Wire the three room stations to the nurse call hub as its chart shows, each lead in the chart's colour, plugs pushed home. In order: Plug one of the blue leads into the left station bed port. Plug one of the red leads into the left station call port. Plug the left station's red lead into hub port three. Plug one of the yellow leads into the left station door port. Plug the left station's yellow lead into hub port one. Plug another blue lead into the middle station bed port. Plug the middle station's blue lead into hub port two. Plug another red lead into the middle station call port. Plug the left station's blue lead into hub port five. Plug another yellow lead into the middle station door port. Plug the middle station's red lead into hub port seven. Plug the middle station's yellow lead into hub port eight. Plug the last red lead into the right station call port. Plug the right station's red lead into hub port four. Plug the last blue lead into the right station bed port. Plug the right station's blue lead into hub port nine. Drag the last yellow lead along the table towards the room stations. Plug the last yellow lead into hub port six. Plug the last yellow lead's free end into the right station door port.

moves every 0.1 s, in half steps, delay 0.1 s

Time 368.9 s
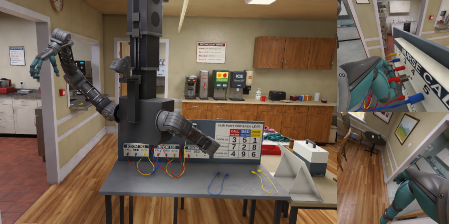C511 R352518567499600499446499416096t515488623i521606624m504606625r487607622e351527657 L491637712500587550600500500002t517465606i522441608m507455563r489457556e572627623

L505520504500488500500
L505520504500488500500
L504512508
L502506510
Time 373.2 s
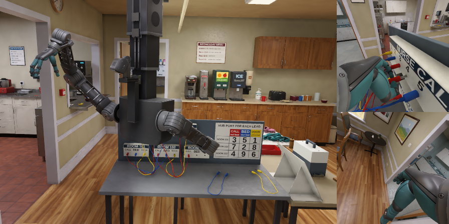C511 R352518567499600499446499416096t515488623i521606624m504606625r487607622e351527657 L492639716502587550600500495002t520465607i521441608m507455562r489457556e572627625

Lt501491496i502511493
hold
hold
hold
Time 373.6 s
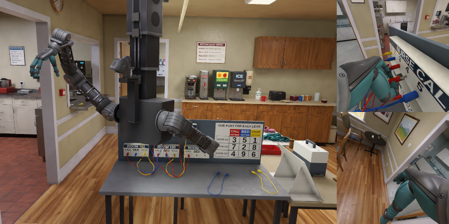C511 R352518567500600499446499416096t515488623i521606624m504606625r487607622e351527657 L492639716502587550600500495002t519465607i518441607m507455563r489457556e572627625

L500500503
L501500506
L501500508
L501498511
L501498514t501488495i503513492
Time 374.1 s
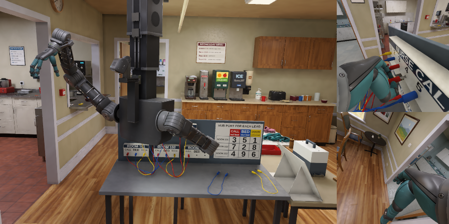C511 R352518567499600499446499416096t515488623i521606624m504606625r487607622e351527657 L492639717502587550600500495002t519465607i518441607m507455563r489457556e571627625

L503498518t502486493i503514490
L503498521t503484492i504516489
L503498518t503482490i504518487
L505498522t503480489i504520485
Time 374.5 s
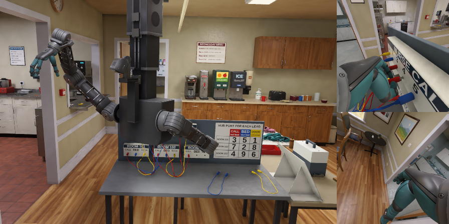C511 R352518567499600499446499416096t515488623i521606624m504606625r487607622e351527657 L492639719502587549600500495002t518465606i519441607m507455563r489457556e571627627

L505498525t504479488i505520484
L506498528
L504498527
L504498527e488502511
